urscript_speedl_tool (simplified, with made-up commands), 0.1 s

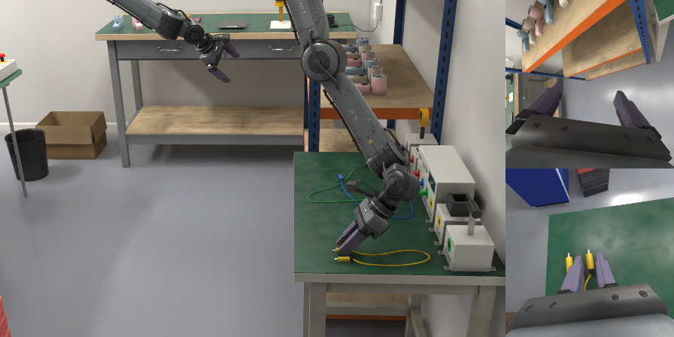R 210 814 1279, -62 79 -1, -2 0 100, 25. L -91 576 2077, 57 71 42, -33 66 -68, 94. Base. Camera 833, -1 42 91, 100 2 0

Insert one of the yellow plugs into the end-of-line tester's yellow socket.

right: speedl(in_tool([-0.002, 0.001, 0.003, 0.00, 0.00, 0.00]), a=5)
right: rq_move(187)
left: speedl(in_tool([0.000, 0.000, 0.000, 0.00, 0.00, 0.00]), a=5)
left: rq_move(0)
set_base([0.000, 0.000, 0.00])
